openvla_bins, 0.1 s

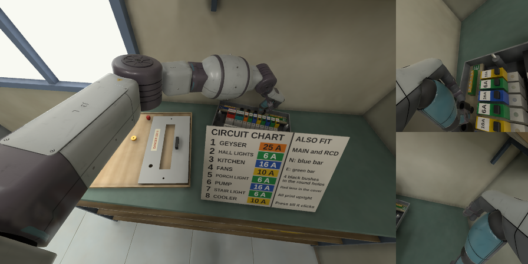R 564 -60 319, 0 62 79, 54 -66 52, 119, tips 21 -14 152, 30 130 154, 6 130 155. L 346 -112 790, -7 45 89, -95 24 -19, 7, tips 21 -39 153, 24 -77 154, 9 -56 78. Base. Head 3 52. Camera 623, 0 -62 -79

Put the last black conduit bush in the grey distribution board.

128 128 128 128 128 128 255 128 128 128 128 128 128 128 128 128 128 128 128 128 128 128 0 128 128 128 128 128 128 128 128 128 128 128 128 128 128
